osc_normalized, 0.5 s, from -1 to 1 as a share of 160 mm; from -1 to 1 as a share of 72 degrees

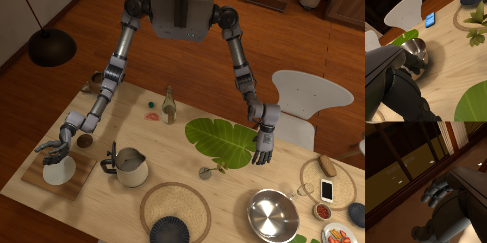R 778 -471 330, 68 -57 46, 67 74 -6, 44, tips 15 17 125, 23 76 125, 5 76 125, -13 76 122, -34 77 110. L 593 425 175, 0 0 -100, -100 0 0, 96, tips 15 12 123, 26 -105 124, 5 -106 125, -16 -106 122, -40 -102 103. Base. Camera 1092 48 1250, -50 1 -87, -9 99 6

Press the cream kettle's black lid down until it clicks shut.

[0.181, -0.025, -0.294, 0.551, 0.150, 0.000, 0.08, 0.000, 0.000, 0.000, 0.000, 0.000, 0.000, 0.000, 0.000, 0.000, 0.000, 0.000, 0.000, 0.000, 0.000, 0.000, 0.000, 0.000, 0.000, 0.000, 0.000, 0.000, -1.00, 0.000, 0.000, 0.000, 0.000, 0.000, 0.000, 0.000, 0.000, 0.000, 0.000, 0.000, 0.000, 0.000, 0.000, 0.000, 0.000, 0.000, 0.000]
